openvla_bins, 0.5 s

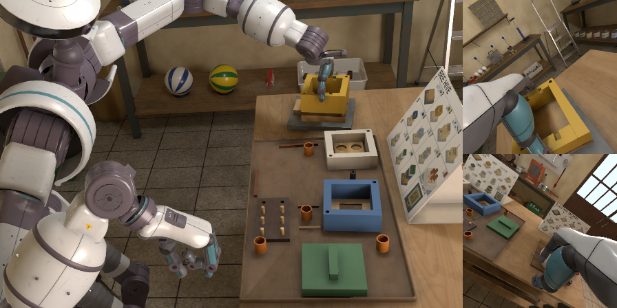R -72 225 1050, 9 81 57, 99 -3 -13, 17, tips 21 32 154, 23 84 155, 9 55 93. L 333 -238 1913, 12 81 57, -26 58 -77, 119, tips 21 26 144, 30 -144 144, 6 -144 146. Base. Camera 1054, -10 -82 -57

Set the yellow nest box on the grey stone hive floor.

128 128 128 128 128 128 38 128 128 128 128 128 128 128 128 128 129 136 133 128 127 129 255 128 128 128 128 128 128 128 128 128 128 128 128
